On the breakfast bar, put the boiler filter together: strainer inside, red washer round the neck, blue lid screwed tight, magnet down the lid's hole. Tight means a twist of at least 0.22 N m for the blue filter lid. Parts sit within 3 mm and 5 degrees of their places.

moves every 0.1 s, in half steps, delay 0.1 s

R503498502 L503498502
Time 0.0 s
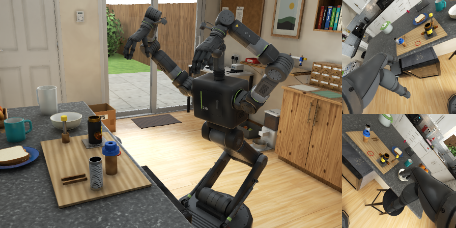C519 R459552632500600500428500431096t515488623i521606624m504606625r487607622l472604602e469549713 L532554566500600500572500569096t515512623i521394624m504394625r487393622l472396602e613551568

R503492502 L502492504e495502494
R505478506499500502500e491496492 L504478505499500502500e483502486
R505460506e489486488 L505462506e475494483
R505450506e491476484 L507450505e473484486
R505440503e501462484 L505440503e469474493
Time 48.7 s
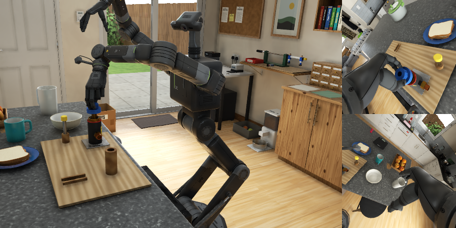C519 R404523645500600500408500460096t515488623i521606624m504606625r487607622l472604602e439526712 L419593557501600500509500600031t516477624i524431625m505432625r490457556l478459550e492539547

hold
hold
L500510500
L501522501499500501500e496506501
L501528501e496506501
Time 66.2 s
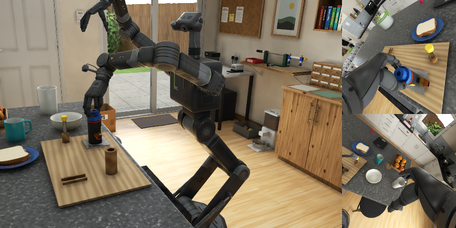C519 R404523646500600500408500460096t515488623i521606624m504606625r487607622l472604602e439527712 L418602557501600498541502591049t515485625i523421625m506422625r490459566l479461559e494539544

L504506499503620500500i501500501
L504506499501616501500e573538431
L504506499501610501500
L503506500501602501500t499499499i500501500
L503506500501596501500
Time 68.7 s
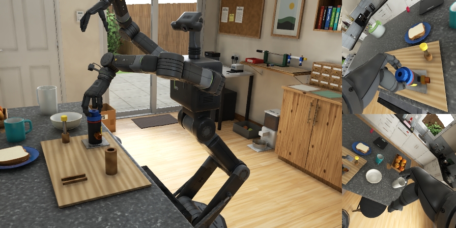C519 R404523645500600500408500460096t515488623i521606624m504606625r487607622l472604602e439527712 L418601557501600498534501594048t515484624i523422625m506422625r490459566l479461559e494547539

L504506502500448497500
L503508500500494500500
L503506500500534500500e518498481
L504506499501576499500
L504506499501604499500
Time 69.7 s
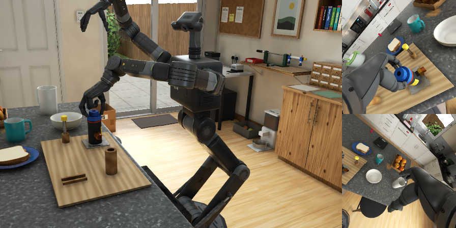C519 R405523645500600500408500460096t515488623i521606624m504606625r487607622l472604602e439527712 L419602557500600499597501523049t516484625i524421626m506421625r490459566l479461559e512555523

L503506500501600501500
L504504499501596501500
L504506499501594501500e493536498
L503506497501592501500t499501500i500502499m501501500
L501502499501578501500
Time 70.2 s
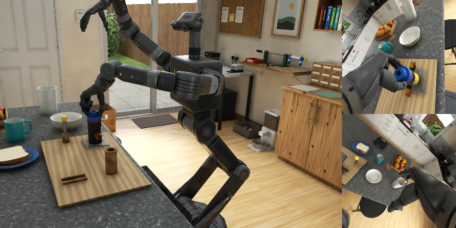C519 R404523645500600500408500460096t515488623i521606624m504606625r487607622l472604602e439527712 L419602557499600500584501445049t516484625i524421626m506421625r490459566l479461559e512563521

L503498500501560501500i499502499
L503494500501524501500i499502500
L503492500500486500500m500501500e510486496
L503492500500450500500t498500500i500500501e530456491
L504494502499428501500t499500500i500499500e540432493
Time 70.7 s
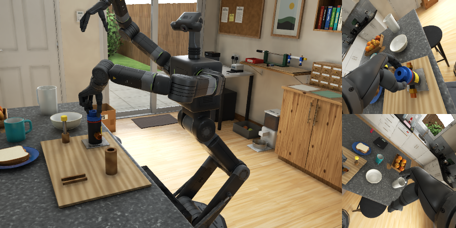C519 R404523645500600500408500460096t515488623i521606624m504606625r487607622l472604602e439527712 L419602557499600500578501438048t515485625i523423625m507421626r490459566l479461559e511562522

L504496502499416501500t501500500
L503498503500412500500t501500500
L500496503500412500500
L498498504500408500500
L500498503500402500500
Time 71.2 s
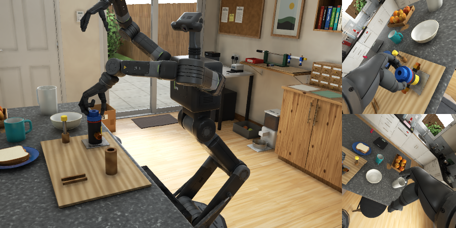C519 R405522645500600500408500460096t515488623i521606624m504606625r487607622l472604602e439527712 L419601557499600499600501507048t515485625i523422625m507422625r490459566l479461559e515548524

L500498503500396500500
L500496503500388500500m499500500
L500496503499382499500e420468573
L500498500499378499500
L501498501499384499500e418488583
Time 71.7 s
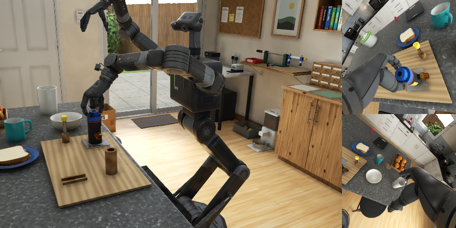C519 R405522645500600500408500460096t515488623i521606624m504606625r487607622l472604602e439527712 L419601557501600499552501586048t515485625i523422625m506422626r490459566l479461559e499540539

L503504503499412499500
L503504503499442499500
L503504500500472500500
hold
hold
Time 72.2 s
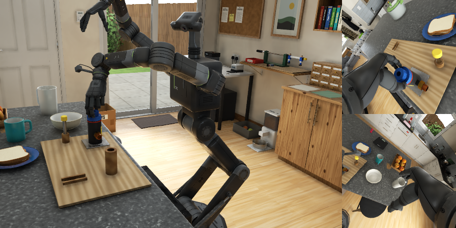C519 R404523645500600500408500460096t515488623i521606624m504606625r487607622l472604602e439527712 L418602557501600498508502600049t515485625i523422625m506422626r490459566l479461559e490540548

Lt501499500
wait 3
L503500500
hold
hold
L501500499500502500500
L503502500500516500500t501499500m501500500
L504504499500536500500
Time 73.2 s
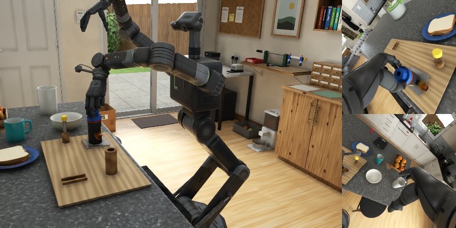C519 R404523645500600500408500460096t515488623i521606624m504606625r487607622l472604602e439527712 L418602557502600498510501599048t515485624i523422625m506422625r490459566l479461559e490541547

L504504499500570500500e548496451
L504504499500600500500
L504504499501616499500e579512423
L504504499503620500500
L504504499501616501500i501500501e574534433
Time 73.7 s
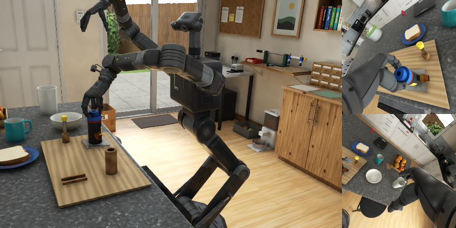C519 R405522645500600500408500460096t515488623i521606624m504606625r487607622l472604602e439527712 L419602557501600498566501575049t516485624i523422625m507421625r490459566l479461559e502541536

L504504499501608501500t499498500
L503504500501602501500
L503504500501596501500m500501500
L503504500501592501500i500501500
L503504500500590500500e494572484
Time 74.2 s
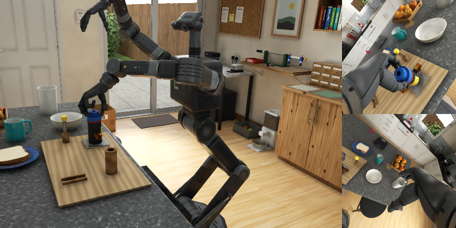C519 R405523645500600500408500460096t515488623i521606624m504606625r487607622l472604602e439527712 L419602557499600499599501486049t516485624i524421626m507421625r490459566l479461559e515553522

Re500500497 L501504499500592500500t499499499i500501499e473588495
L501502499501584501500m499501499e463580504
L503498500503568500500t498499499
L503494500500538500500
L504492502500500500500t498499500m500501500
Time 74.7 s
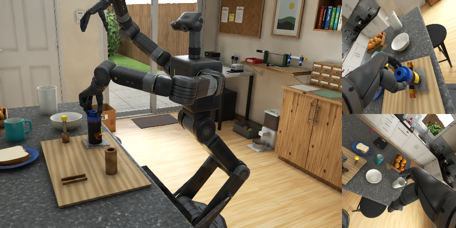C519 R404523645500600500408500460096t515488623i521606624m504606625r487607622l472604602e439527712 L419602557498600501572502431048t516485624i524421625m506421625r490459566l479461559e510567522

L504490502500462500500
L504492502500432500500t501500501m500500501
L503494503500414500500t501501501
L501498501500406500500
L500498503500404500500e502450509
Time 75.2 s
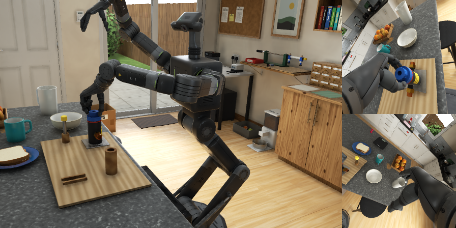C519 R405522645500600500408500460096t515488623i521606624m504606625r487607622l472604602e439527712 L419601557499600499594501466048t515484624i524422625m506422625r490459566l479461559e515562521

L500498503500402500500
L500498503500396500500e466448531
L500498503500390500500
L500496503499384499500
L500496503499380499500e419468569
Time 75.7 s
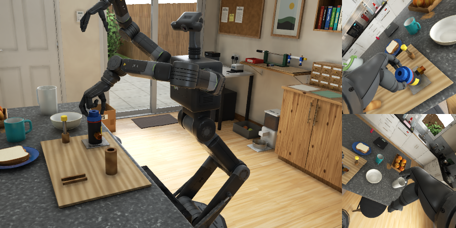C519 R405523645500600500408500460096t515488623i521606624m504606625r487607622l472604602e439527712 L419601557500600499586501551048t515485625i524422625m506422625r490459566l479461559e506551528

L501498501499378499500
L501498501497388500500
L503504503499414499500e441502560
L504506502499450499500
L504508499501494499500
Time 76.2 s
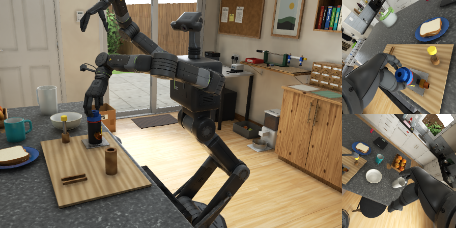C519 R404523645500600500408500460096t515488623i521606624m504606625r487607622l472604602e439527712 L418602557501600498520502598048t515485625i524422625m506422625r490459566l479461559e491548542

L504506499501534499500
L504506499501576499500
L504504499500604500500m501500500
L504504499500618500500
L504504499500620500500i499500501
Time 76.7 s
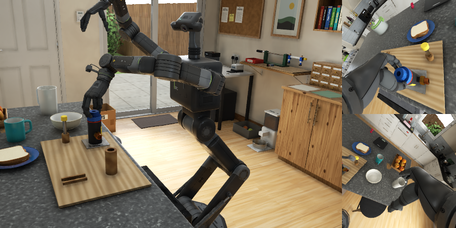C519 R405522645500600500408500460096t515488623i521606624m504606625r487607622l472604602e439527712 L418602557501600498553501585048t516485625i524422625m506422625r490459566l479461559e498549535

L504504499503618500500e575536440
L504504499501612501500
L504504499501606501500
L503504500501598501500
L501504499501594501500i500500499
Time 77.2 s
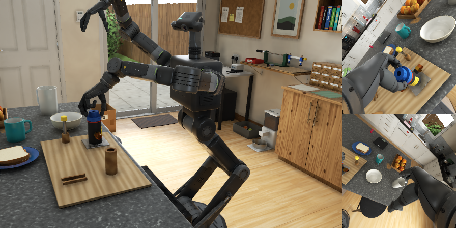C519 R405523645500600500408500460096t515488623i521606624m504606625r487607622l472604602e439527712 L419603557499600498600501505049t516485625i523421626m507421625r490459566l479461559e513557522

L501504499501594501500t498499499e492532497
L501504499501592501500
L503500500501578501500i500501500
L503496503501560501500t499499500m500501499
L504492502500522500500e487498506
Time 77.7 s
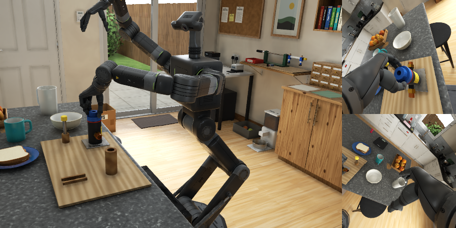C519 R404523645500600500408500460096t515488623i521606624m504606625r487607622l472604602e439527712 L419603557498600500573502431049t514485624i523421625m507421625r490459566l479461559e509566523

L504490502500486500500i501502500e510484496
L503490500500450500500e530458491
L503494500500426500500t501500500i501500500m500500501e536436495
L501496501500414500500i500499500
L503498503500412500500
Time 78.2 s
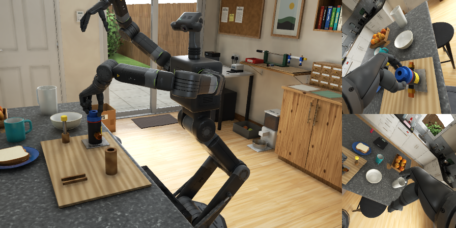C519 R405522645500600500408500460096t515488623i521606624m504606625r487607622l472604602e439527712 L419602557499600500586501449047t514484624i524422625m507422625r490459566l479461559e514559522

L500498506500412500500
L498496504500408500500
L500498503500402500500
L500496503500396500500
L500496503499388501500
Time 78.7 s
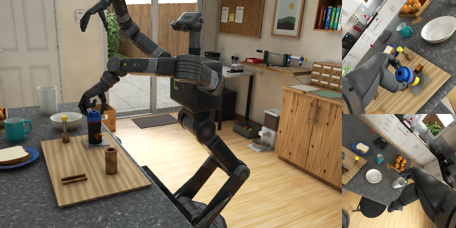C519 R404523645500600500408500460096t515488623i521606624m504606625r487607622l472604602e439527712 L419602557500600499594501533048t515484624i524422625m507421626r490459566l479461559e510544528

L500498500499384499500e422468571
L500498500499380499500
L501498501499386499500
L503502503499412499500
L503504503500442500500e460506542
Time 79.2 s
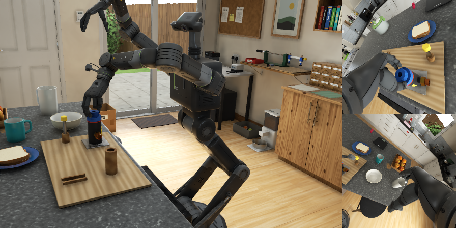C519 R404523645500600500408500460096t515488623i521606624m504606625r487607622l472604602e439527712 L418601557501600498527502596048t515484624i524422625m507421626r490459566l479461559e492541545

L504504502500472500500
hold
hold
Lt500501501
hold
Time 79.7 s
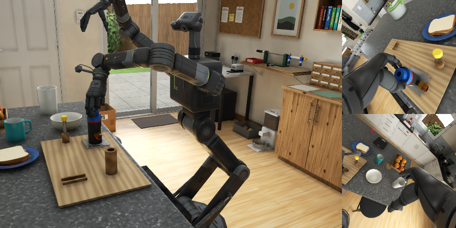C519 R405522645500600500408500460096t515488623i521606624m504606625r487607622l472604602e439527712 L419602557501600498509502600048t515484624i524422625m507421626r490459566l479461559e490541548

L503502500501510499500
L503506500501526499500
L503506500500556500500
L504506499501590501500t499501500e559500438
L504506499501612501500
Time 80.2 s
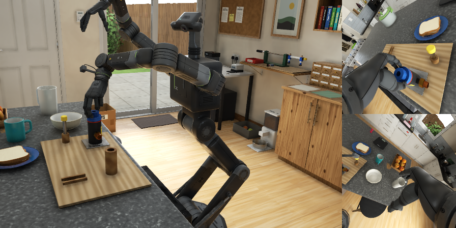C519 R404523646500600500408500460096t515488623i521606624m504606625r487607622l472604602e439527712 L418603557501600498542501591048t515484625i524421625m506421625r490459566l479461559e496541541

L507506499501620501500
L504506499500618500500e578532429
L504506499500612500500
L504504499501606501500t499501499
L504504499501596501500
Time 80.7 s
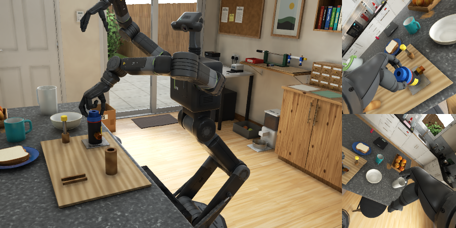C519 R405523645500600500408500460096t515488623i521606624m504606625r487607622l472604602e439527712 L419603557500600499597500525048t516484625i524421625m507421625r490459566l479461559e511546527

L503504497501592501500
L501504499501590501500t498501500
L501504499501592501500i499501500e484580488
L503502500501590501500m499501500e467590500
L504500499501576501500
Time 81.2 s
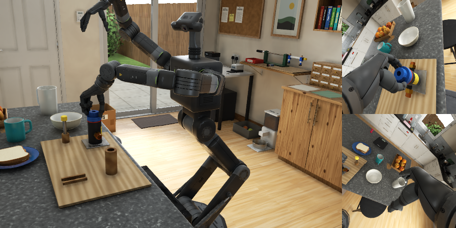C519 R405523645500600500408500460096t515488623i521606624m504606625r487607622l472604602e439527712 L419603557498600500582501443050t515486624i524421625m506422625r490459566l479461559e512564521

L504496499501552501500t499499501
L503492500500514500500
L504490502500478500500t500499500
L504492502500442500500t501499500m501500500
L504496502500418500500
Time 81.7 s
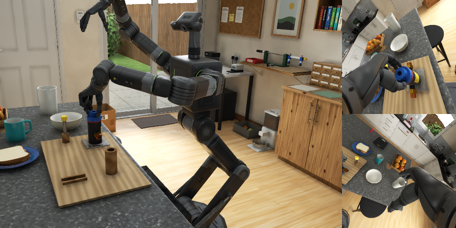C519 R404523645500600500408500460096t515488623i521606624m504606625r487607622l472604602e439527712 L419602557498600501576502435048t514485625i523422625m505422625r490459566l479461559e510567522

L501496501500408500500
L500496503500404500500
L498496504500404500500e494448514
L498498504500398500500
L500498503499394499500e456448538
